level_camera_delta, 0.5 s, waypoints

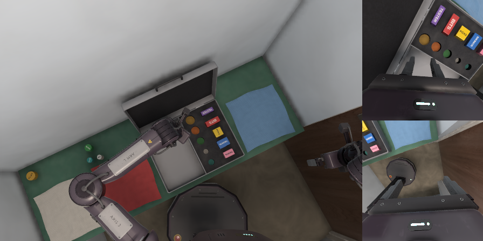R 504 976 43, 0 100 0, 97 0 24, 110. L -1 1175 178, 17 96 23, 79 1 -61, 41. Base. Camera 2110, 0 98 18, 100 0 0

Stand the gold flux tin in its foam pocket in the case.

R500500500 L401490430501455499507 B500500500
